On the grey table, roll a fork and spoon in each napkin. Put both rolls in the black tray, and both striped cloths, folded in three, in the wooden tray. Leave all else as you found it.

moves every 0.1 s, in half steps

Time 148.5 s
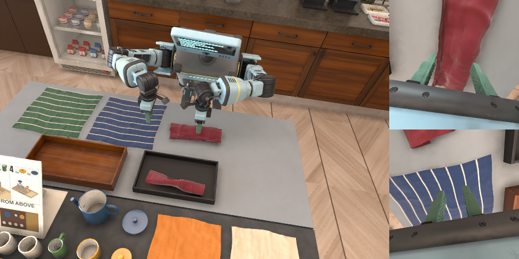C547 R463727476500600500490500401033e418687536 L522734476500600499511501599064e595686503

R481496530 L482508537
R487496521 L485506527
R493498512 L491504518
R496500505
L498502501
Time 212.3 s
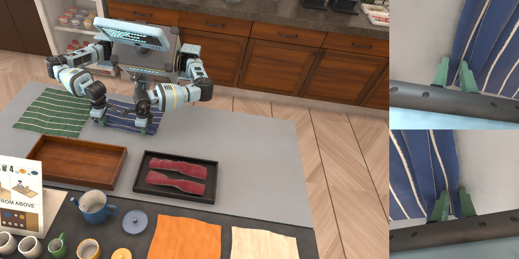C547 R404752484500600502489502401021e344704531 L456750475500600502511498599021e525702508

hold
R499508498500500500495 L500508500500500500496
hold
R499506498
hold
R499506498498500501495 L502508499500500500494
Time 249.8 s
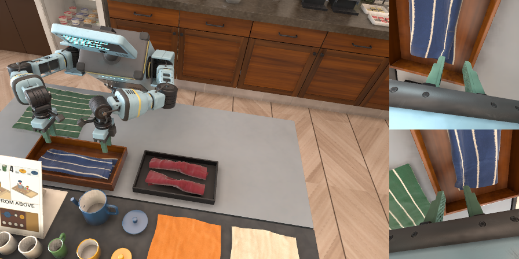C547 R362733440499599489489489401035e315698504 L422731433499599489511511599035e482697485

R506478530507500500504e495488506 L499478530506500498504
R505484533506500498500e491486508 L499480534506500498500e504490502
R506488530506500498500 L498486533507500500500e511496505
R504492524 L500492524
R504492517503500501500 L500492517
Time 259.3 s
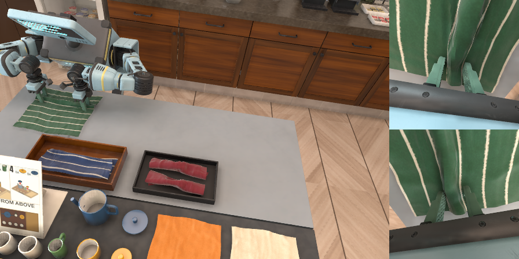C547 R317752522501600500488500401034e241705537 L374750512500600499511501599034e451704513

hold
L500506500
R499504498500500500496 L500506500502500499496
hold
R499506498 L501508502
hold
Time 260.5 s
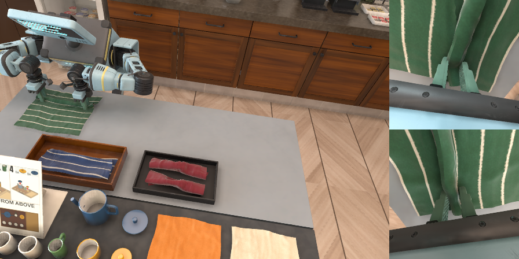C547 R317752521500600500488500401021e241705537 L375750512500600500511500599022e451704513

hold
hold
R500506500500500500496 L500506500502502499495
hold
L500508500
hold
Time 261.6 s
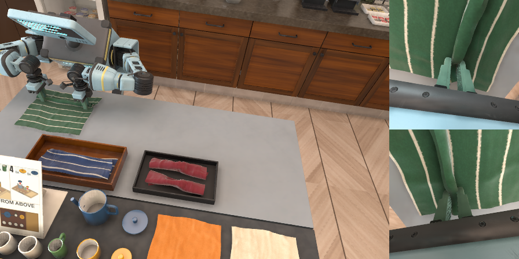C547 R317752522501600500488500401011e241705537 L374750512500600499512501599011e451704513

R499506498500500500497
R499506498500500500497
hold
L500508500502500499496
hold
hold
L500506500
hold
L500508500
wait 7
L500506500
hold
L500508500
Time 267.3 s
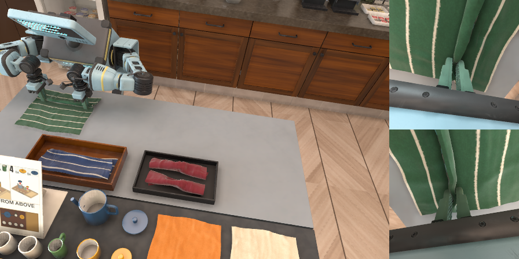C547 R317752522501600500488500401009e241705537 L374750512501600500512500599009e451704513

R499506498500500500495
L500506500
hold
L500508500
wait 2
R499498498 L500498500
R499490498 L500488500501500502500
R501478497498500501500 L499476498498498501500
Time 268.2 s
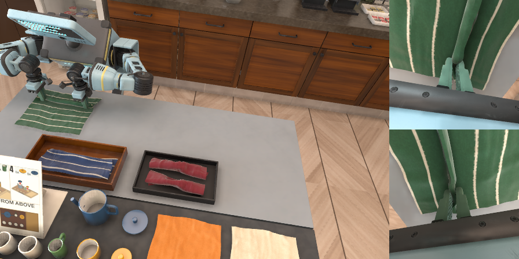C547 R317750521500600500488500401009e241705537 L374748512500600500512500599009e451704513

R502470499 L499468498
R501466497498500501500 L498464497498500501500
R500462493497500502500 L498462494497500502500
R500462490494500502500 L499462491494500502500
R500464486493500500500 L499462488493500500500
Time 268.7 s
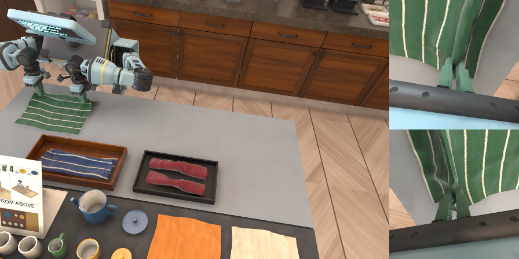C547 R317740519499600496489496401009e243699537 L374738511499600496511504599009e451699514

R498464482493500500500 L499466484493500500500e499476506
R496466481491500501500 L498466479491500501500
R499466477491500501500 L499466477491500501500
R496468473491500501500 L497468475491500501500
R495466472491500501500 L497468471491500501500
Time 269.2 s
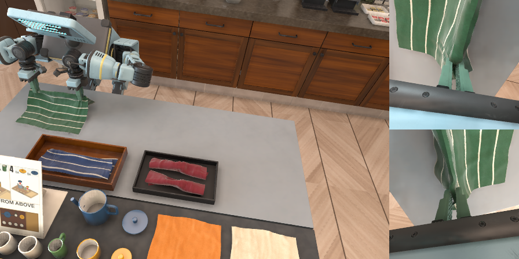C547 R316731513498599488489488401009e244694538 L374729505498599488511512599009e450694515

R498466472491500501500 L496468473491500501500
R498466472491500501500 L496468473490500500500
R496468473491500501500 L498468472490500500500
R496466473491500501500 L496468473491500501500
R497466475491500501500 L497468475491500501500
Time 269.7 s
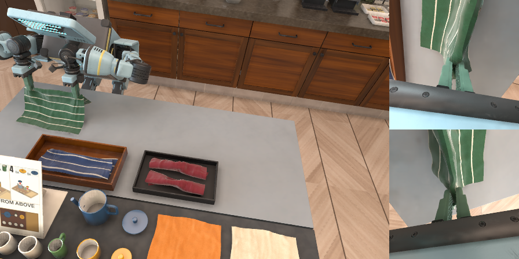C547 R316721506497598480489480403009e246690538 L373720497497598480511520597009e448690516

R497466475491500501500 L499466477491500501500
R497466475491500501500e506480505 L497466478491500501500e496480508
R497466478489500502500 L497466478491498501500
R497466478489500502500 L499466477488500501500
R499464477490500500500 L499466477488500501500
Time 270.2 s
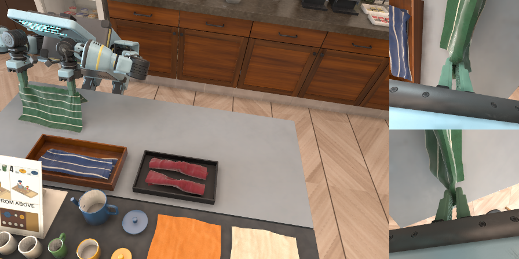C547 R315712499496596471489471405009e248685539 L372710491497596471510529595009e446685517

R499466477490500500500 L499468477491500501500
R496466476489500502500 L497466478491500501500
R496466476489500502500 L497466478490500500500
R497466478490500500500 L499466477488500501500
R499466477490500500500 L499468477489500502500
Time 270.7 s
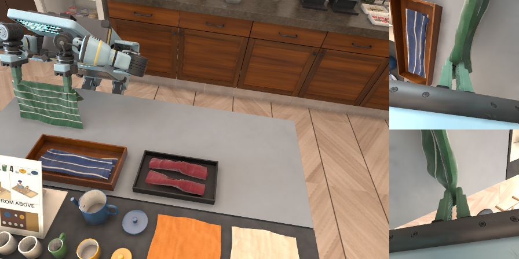C547 R314702492496592462489462408009e250682540 L371701485496592462510538592009e444682518

R499466477491500501500 L499468477491500501500
R497466478489500502500 L497466478491500501500
R496466476489500502500 L497466478488500501500e494480509
R499466477491500501500 L497466478488500501500
R499466477491500501500 L499466477491500501500
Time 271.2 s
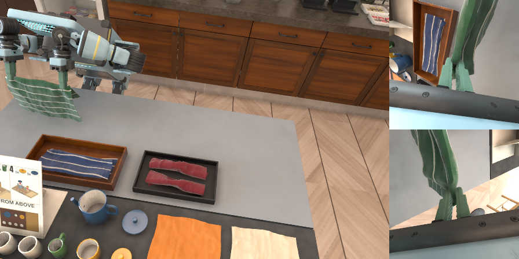C547 R314692486494589454490454412009e253678540 L371691479495589454510546588009e441678519

R497466478488500501500 L497468475491500501500
R497468478490500500500 L497470478491500501500
R498472482493500500500 L498472482491500501500
R498480487494500502500 L498480487493500500500
R499488491 L499488491
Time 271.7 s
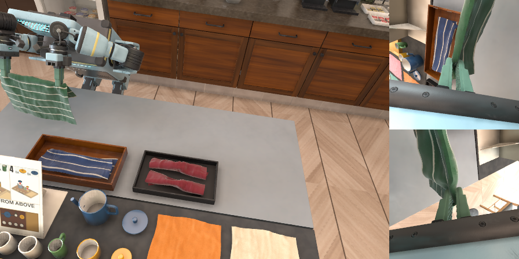C547 R313685481494585448491447416009e256675541 L370684474494585448509552585009e439675520

R499494496
hold
L502500499
hold
hold
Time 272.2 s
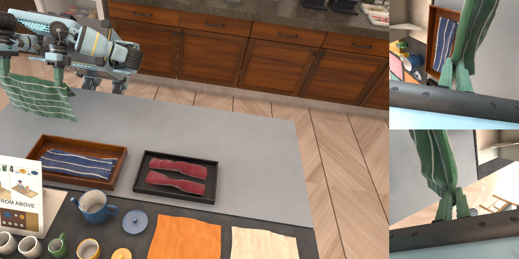C547 R313685481494585448491447416009e256675541 L370684473494585448509553585009e438675520

hold
hold
hold
hold
hold
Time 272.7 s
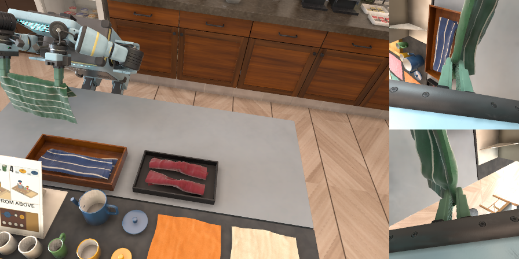C547 R313685481494585448491447416009e256675541 L370684473494585448509552585009e439675520

hold
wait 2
B500501500
B501505500
B503510500
B505515500
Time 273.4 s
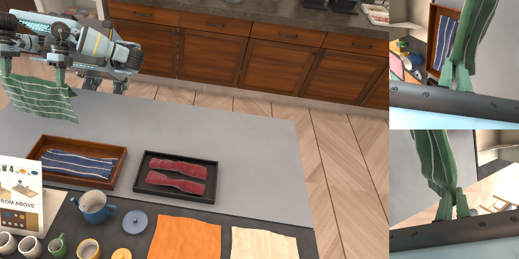C547 R315685480494585448491447416009e258675540 L373684472494585448509553585009e441675519

B506520501
B507524501
B508527500
B509530500
B510532501
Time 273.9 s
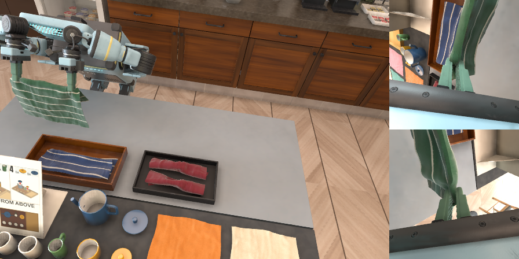C547 R330685473494585448491447416009e271675534 L387684466494585448509552585009e454675514

B511534501
B511536500
B511536500
B510536501
B510535501
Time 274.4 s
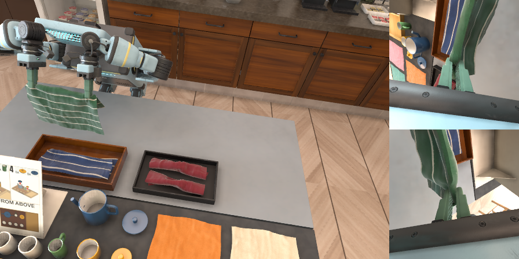C547 R349685465494585448491447415009e290675526 L407684458494585448509552585009e473675506

B510533500
B509530500
B508527501
R498500501 B507524501
B506520500
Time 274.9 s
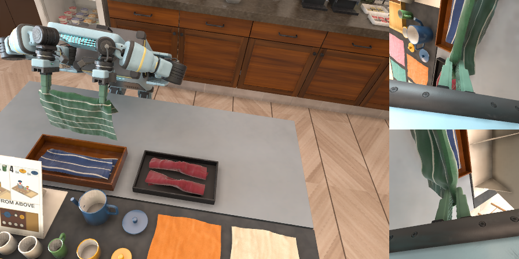C547 R365685458494585448491447415009e306675519 L422684452494585448509552585009e489675499

B505515500
B503510500
B501505500
hold
hold
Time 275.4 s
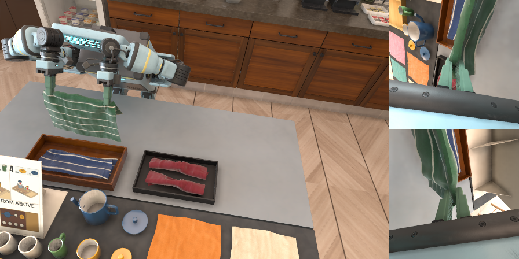C547 R368685457494585448491447415009e311675517 L425684450494585448509552585009e493675497

hold
hold
hold
hold
hold
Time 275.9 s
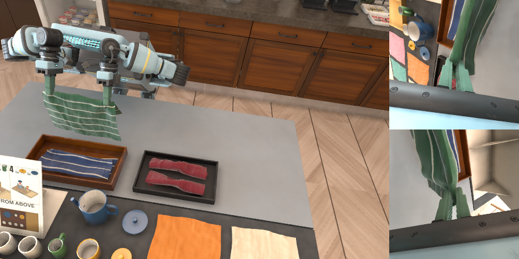C547 R368685457494585448491447415009e311675517 L425684450494585448509552585009e493675497

hold
hold
hold
hold
hold
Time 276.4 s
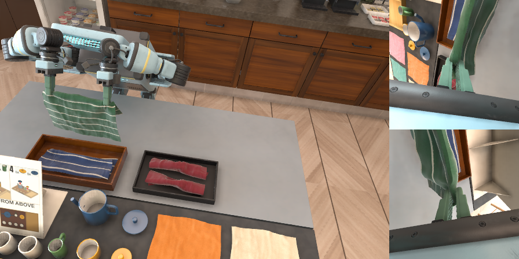C547 R368685457494585448491447415009e311675517 L425684450494585448509552585009e493675497

hold
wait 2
R498500497 L498500497
R497500492 L497500492
R495500489 L497502488
R494500485 L493502483
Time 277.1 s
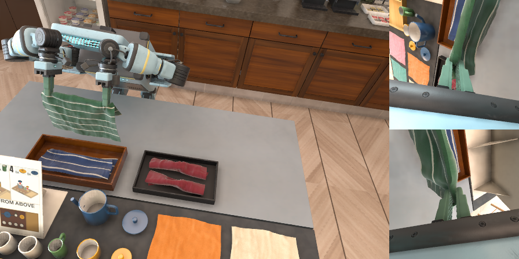C547 R367685455494585448491447415009e311675517 L425684448494585448509552585009e492675497

R494502480 L491502480
R493502478 L493502478
R493502478 L495502479
R495502479 L495502479497502499500
R495504479 L495504479
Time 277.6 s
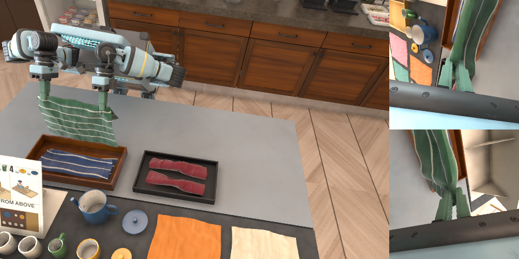C547 R365685449494585448491447415009e312676515 L423684442494585447510553584009e489676495

R496506481 L497506478500500500500
R498512479 L498510479
R498516479502502499500 L499514481503500501500
R499516484 L499518484
R498518489502500499500 L498520489
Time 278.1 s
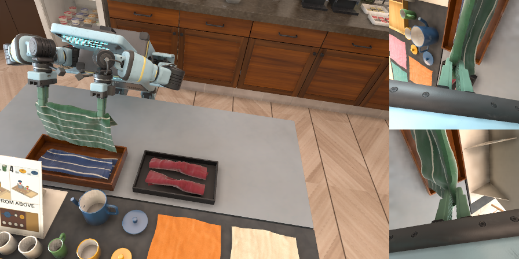C547 R365689444494586449490448415009e313678513 L422688437494586449509552585009e487678494

R498522494 L499522496502500499500
R499524498 L501524497
R501526497503500501500 L501524497
R501524497 L501524497503500501500e506506498
R499520496 L499520496
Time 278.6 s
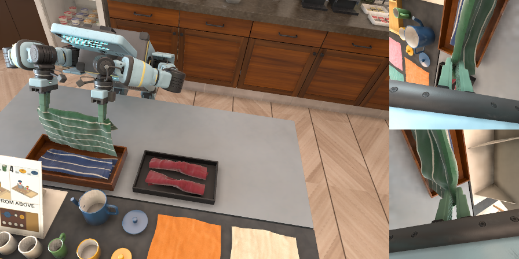C547 R365696443494586450490450414009e312681512 L422695436494587450509550586009e488681492

R498514494502500499500 L498514494
R499510488 L498510489
R499508484 L499508484
R498506482 L499508481
R497506478 L498506479502500499500
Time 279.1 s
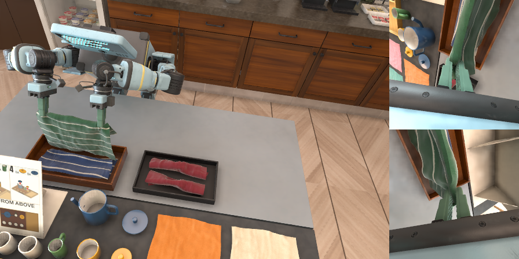C547 R364698439495587451490450414009e312683511 L422697432494587451510550586009e487682491

R497506475 L497506475
R497506475501500502500 L497508475
R497506475 L497508475
R497508478502500499500 L499506477
R495508479 L498508479500500500500
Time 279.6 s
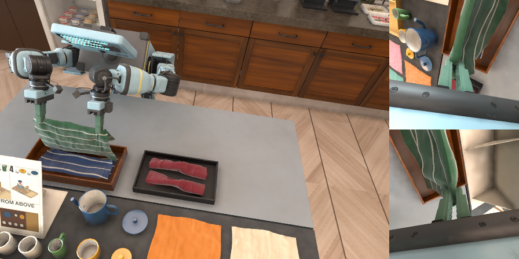C547 R363700433495588452490452413009e316684509 L421699426495587452510549587009e483684490

R498508479 L496510481
R499512481 L498512482
R499514484 L499512484
R496514483 L499514484502500499500
R498514482 L498516482
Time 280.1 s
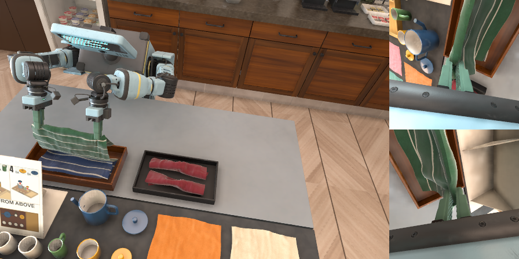C547 R363704428495588452490452413009e318686507 L420703421495588452510548587009e481686489

R499516484 L498516482
R499518484503500501500 L499516484
R499518484 L500518486
R499518484 L499520484
R497518485 L499518484501500502500
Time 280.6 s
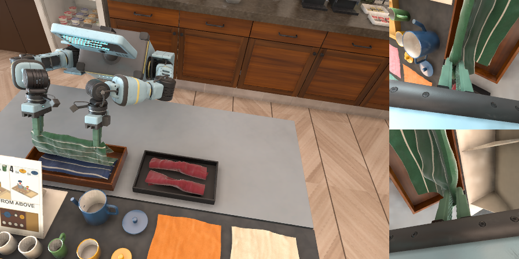C547 R362709423495588453490453412009e320688505 L420708416495588452510548587009e479689487

R497518485 L497518485
R499518484 L499518484
R499518484 L499518484502500499500e490500500
R499518484 L499516484e490502500
R499516484 L497514485e492506498
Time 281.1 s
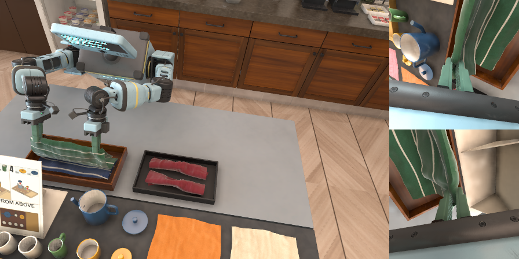C547 R362714419495588453490453412009e322691504 L419712412495588453510547588009e476690486

R498516482502500499500 L499518484
R498516482 L499516484
R499518484 L499518484
R497516485 L499516484
R497516485 L499516484
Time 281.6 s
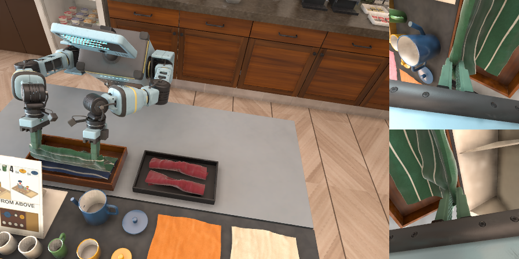C547 R361718414495589454490453412009e325693502 L419717407495588454510547588009e473693485

R499516484 L499516484502500499500
R498516482 L499516484
R498516482 L499516484
R499516484503500501500 L499516484
R499516484 L497516485
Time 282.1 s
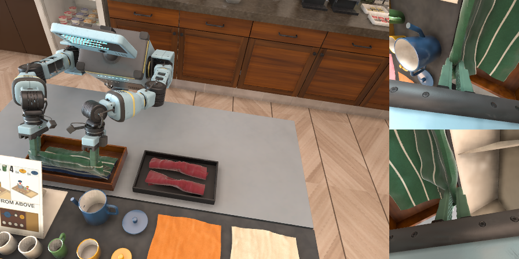C547 R361723410495589455490455411009e329695500 L418722403495589455510546588009e469695485

R498516487 L499514484
R497514488 L498512487
R498508489 L499508491
R500506493 L500506493
hold
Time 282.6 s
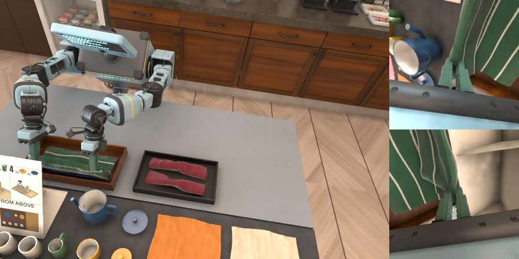C547 R361726407495589455490455411009e332697499 L418724400495589454510546588009e465697484

hold
hold
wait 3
R500502500 L501502502
R499504503 L501506504
R500510507 L501510504503500501500
